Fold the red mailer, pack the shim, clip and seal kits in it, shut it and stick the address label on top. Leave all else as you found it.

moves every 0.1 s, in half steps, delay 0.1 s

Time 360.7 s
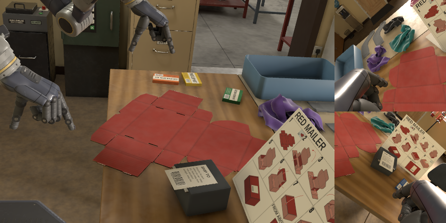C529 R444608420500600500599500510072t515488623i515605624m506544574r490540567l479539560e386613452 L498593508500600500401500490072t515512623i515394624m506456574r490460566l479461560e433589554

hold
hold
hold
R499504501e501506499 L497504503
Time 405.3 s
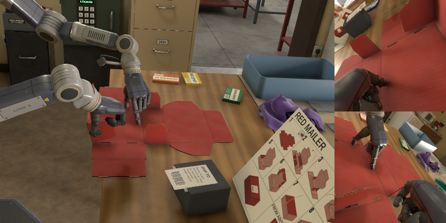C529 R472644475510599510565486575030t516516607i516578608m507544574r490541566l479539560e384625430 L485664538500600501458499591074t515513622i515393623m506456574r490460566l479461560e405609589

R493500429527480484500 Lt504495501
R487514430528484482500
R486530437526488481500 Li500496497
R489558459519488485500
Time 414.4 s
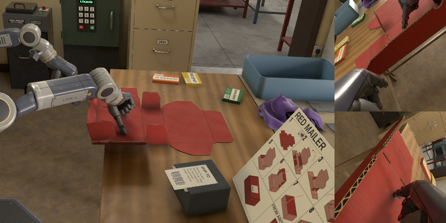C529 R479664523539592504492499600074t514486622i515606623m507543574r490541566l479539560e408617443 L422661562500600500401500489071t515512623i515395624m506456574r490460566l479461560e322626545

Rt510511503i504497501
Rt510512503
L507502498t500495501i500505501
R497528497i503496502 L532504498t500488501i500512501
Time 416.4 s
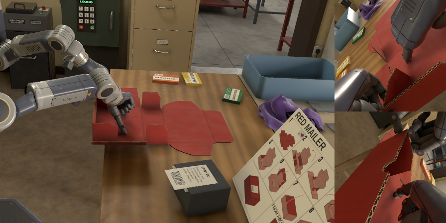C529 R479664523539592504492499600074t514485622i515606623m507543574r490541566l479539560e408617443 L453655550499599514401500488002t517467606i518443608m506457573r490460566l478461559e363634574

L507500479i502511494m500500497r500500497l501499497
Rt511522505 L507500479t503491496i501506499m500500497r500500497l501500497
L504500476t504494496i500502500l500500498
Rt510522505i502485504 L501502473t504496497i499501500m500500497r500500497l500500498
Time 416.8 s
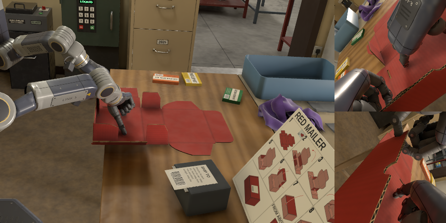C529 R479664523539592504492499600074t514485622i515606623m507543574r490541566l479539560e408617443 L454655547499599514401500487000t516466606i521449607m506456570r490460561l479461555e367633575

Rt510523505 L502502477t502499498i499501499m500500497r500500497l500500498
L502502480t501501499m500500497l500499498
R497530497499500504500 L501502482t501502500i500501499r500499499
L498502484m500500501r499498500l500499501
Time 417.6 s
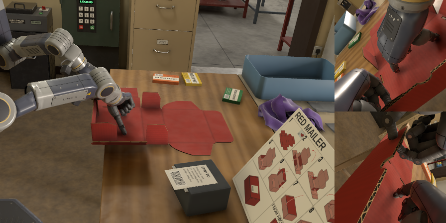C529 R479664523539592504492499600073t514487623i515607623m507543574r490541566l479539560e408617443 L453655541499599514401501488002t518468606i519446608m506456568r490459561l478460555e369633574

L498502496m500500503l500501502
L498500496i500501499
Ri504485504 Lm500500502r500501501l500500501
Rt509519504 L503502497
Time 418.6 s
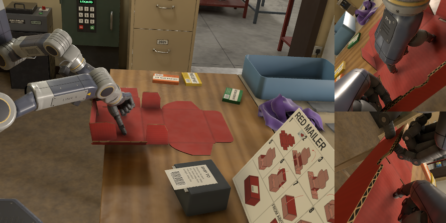C529 R479664523539592504492499600074t514485622i515606623m507543574r490541566l479539560e408617443 L452655539499599514401501488002t518468606i519446608m506456570r490459563l478461556e369633574

Rt508514504
Rt508514504 Ll501500501
L501500499t500500499i500501500l500500501
L501498499t499500500i500499500l499500500
Rt507514504 L503498500t500501500i500498500l500500499
L503498500t500503501i500497500
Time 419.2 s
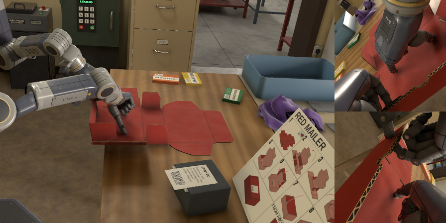C529 R479664523539592504492499600074t514485622i515605623m507543574r490541566l479539560e408617443 L452655539499599514401500488003t518469606i519445609m507456570r490460562l478461557e370633574

L501484501t500504500i500496500
L501462501t499508500i498487499m500500501r500500501l500500501e527492509
L506458511497510500500t498517502i497478497m500500502r500500502l500500502
R498530496t507514504 L512470531494524500500t496519505i497479498m500500503
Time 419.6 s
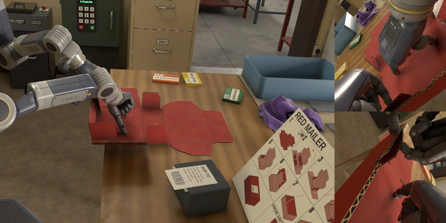C529 R479664523539592504492499600074t514485622i515606623m507543574r490541566l479539560e408617443 L452650539499599514401501488011t517474607i518439609m506456570r490460562l478461556e372632575

L515484545493532499500t499509502i499489500m500500503r500500502l500500502
Rt506514503 L515494548494534497500t500498498i500498501r500500502
L515498548493534496500t500495496l501500502
Ri504486504 L518498548491536497500t500497497i500502500m500500501
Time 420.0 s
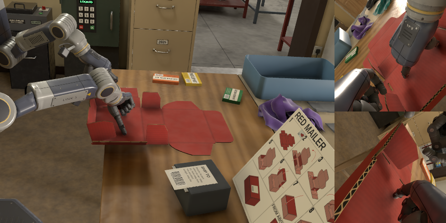C529 R479664523539592504492498600074t514485622i515605623m507543574r490541566l479539560e408617443 L455646547502600509401502510035t515488610i516420607m506456573r490460565l478461558e368633577

L518498548491536497500
Rt506513503 L517498549493536496500
L515498551493534496500
L511500552491534495500
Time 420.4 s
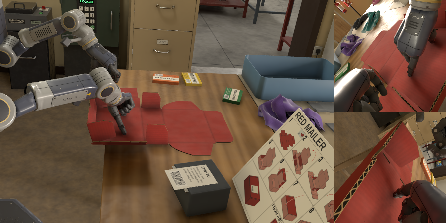C529 R479664523539592504493499600073t514486622i515607623m507543574r490541566l479539560e408617443 L458645557507600502407506536031t515485607i516422608m506456574r490460566l479461560e366633580

L507498556488534492500
L501496562486532489500
L492498564483526483500
L480498567481520479500
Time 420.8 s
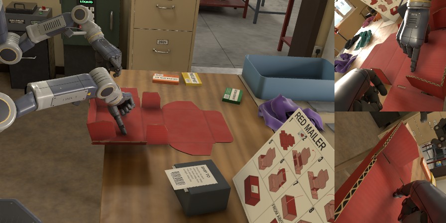C529 R479664523539592504493499600073t514486622i515606623m507543574r490541566l479539560e408617443 L460644569512599492419515557031t515485607i516422607m506456574r490460566l479461560e366631585

L473510566478516476500
L472526561478514476500
L480552544483512481500
L491576524490512487500
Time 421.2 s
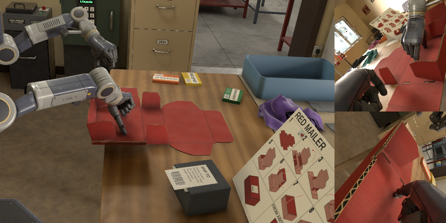C529 R479664523539592504493499600073t514486622i515606623m507543574r490541566l479539560e408617443 L455646583527593474432538563031t515485607i516422607m506456574r490460566l479461560e361633583

L497590509493510493500
Ri503485504 L501592501496510496500
L503568500499508499500e502498513
L501530501
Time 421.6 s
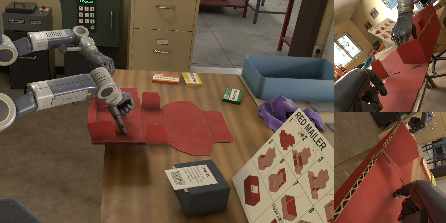C529 R479664523539592504493499600073t514486622i515606623m507543574r490541566l479539560e408617443 L453663585532588465440547565031t515485607i516422607m506456574r490460566l479461560e360633583

hold
hold
hold
L503502500500500500500
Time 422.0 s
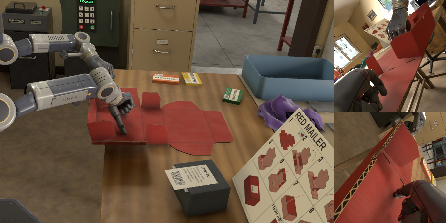C529 R479664523539592504493499600073t514486622i515606623m507543574r490541566l479539560e408617443 L453667586531588465441547566031t515485607i516422607m506456574r490460566l479461560e360633584

hold
Rt505513503
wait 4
L511508486
L522512474
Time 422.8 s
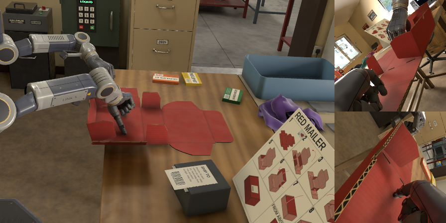C529 R479664523539592504493499600073t514486622i515606623m507543574r490541566l479539560e408617443 L453667586531588465441547566031t515485607i516422607m506456574r490460566l479461560e360633584

L525498471
Rt506513503 L521476475
L514456483
L507442487
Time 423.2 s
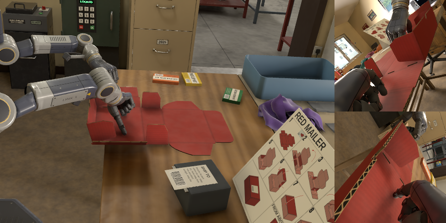C529 R479664523539592504493499600073t514486622i515606623m507543574r490541566l479539560e408617443 L457666580531588465441547566031t515485607i516422607m506456574r490460566l479461560e361633584

L504428479
L506422467t501499500
L507426455
L509430442
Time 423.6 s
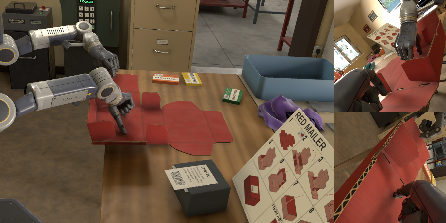C529 R479664523539592504493499600073t514486622i515606623m507543574r490541566l479539560e408617443 L458651576531588465441547566031t515485607i516422607m506456574r490460566l479461560e362633583

L510440432
L511450428
L511462425
L511472428
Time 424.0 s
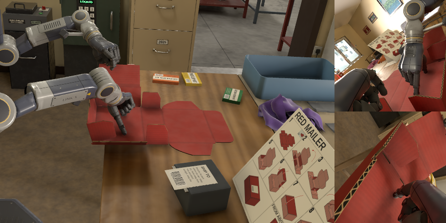C529 R479664523539592504493499600073t514486622i515606623m507543574r490541566l479539560e408617443 L460637562531588465441547566030t516484607i516422607m506456574r490460566l479461560e363633582

L507484455
Lt501499499
L503500500
hold
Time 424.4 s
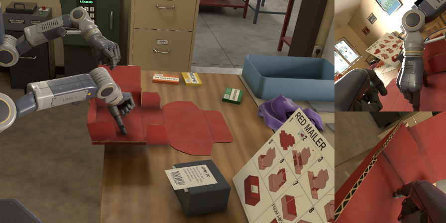C529 R479664523539592504493499600073t514486622i515606623m507543574r490541566l479539560e408617443 L461633552531588465441547566031t515485608i516422607m506456575r490460566l479461560e364633581

hold
Lm499501499
hold
Lt501499498
L496496502t501500499i501506500
L480476506t500499500i500504500m501500500
L468458511t501494500i501505499m501500498r500500499l500500499
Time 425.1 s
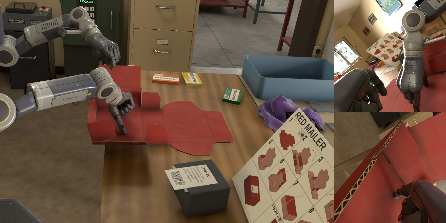C529 R479664523539592504493499600073t514486622i515606623m507543574r490541566l479539560e408617443 L460632552532588465441547566030t516484607i516423608m505456574r490460566l479461560e364633581

L468448511t501487498i502509496m501500497r500500497l500500497e496498510
L476450505t502480495i503515493
L490466496t502481493i503516494m500500497r500500497l501500497
L510486490503502500500t500508501i499496504m500500499r499500500l501500500
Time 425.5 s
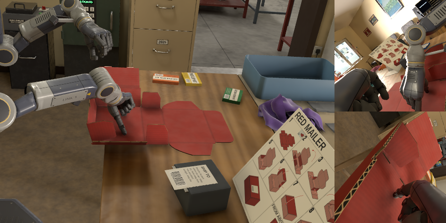C529 R479664523539592504493499600073t514486622i515606623m507543574r490541566l479539560e408617443 L454622554532588465441547566012t517472605i518434604m507457572r491460563l479461557e363633582

L538506492516510498500t500508503i498493506m500500503r500500503l500500503
L561518497527516498500t500508503i498492505r500500502
L571524498531520496500r500500502
L569524497530520495500t500500501
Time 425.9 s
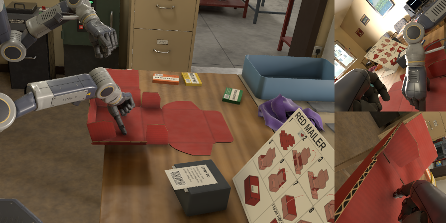C529 R479664523539592504493499600073t514486622i515606623m507543574r490541566l479539560e408617443 L460622552530591473446540574014t517474606i517433607m507457573r490460565l479461559e371629589

L568524496530518495500r500500501
L568524498531518494500
Ri504485504 L568524498531518494500
L566526497530518495500
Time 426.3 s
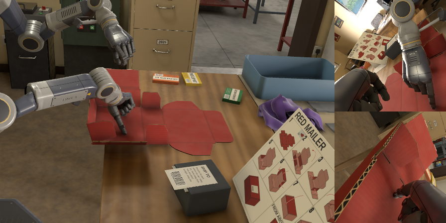C529 R479664523539592504493499600073t514486622i515606623m507543574r490541566l479539560e408617443 L475627553531595490460523589014t517474607i517433607m507457574r490460566l479461560e386620595

L568526498530518495500
L568524498532520495500e562446499
L566524497532520495500e561446492
L566528497530518495500e558450480
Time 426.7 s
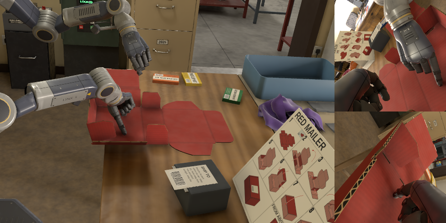C529 R479664523539592504493499600073t514486622i515606623m507543574r490541566l479539560e408617443 L489632553533594508474502596014t517474607i517433607m507457574r490460566l479461560e401610596

L564536497530518495500
L557546499527516495500
L537566499515510495500
L517576500507504498500
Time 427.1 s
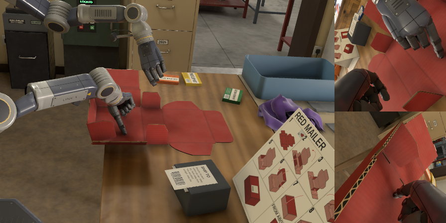C529 R479664523539592504493499600073t514486622i515606623m507543574r490541566l479539560e408617443 L503640553538589523487481597014t517474607i517433607m507457574r490460566l479461560e412599590

L504562501
L500542500
Ri503485504 L500536500
L500534500
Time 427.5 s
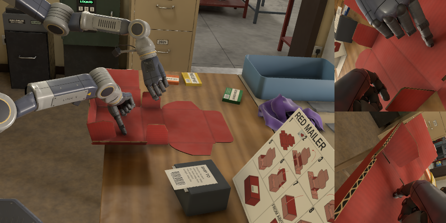C529 R479664523539592504493499600073t514486622i515606623m507543574r490541566l479539560e408617443 L505652553539588525488477597014t517474607i517433607m507457574r490460566l479461560e413601586

hold
L500506500
hold
hold
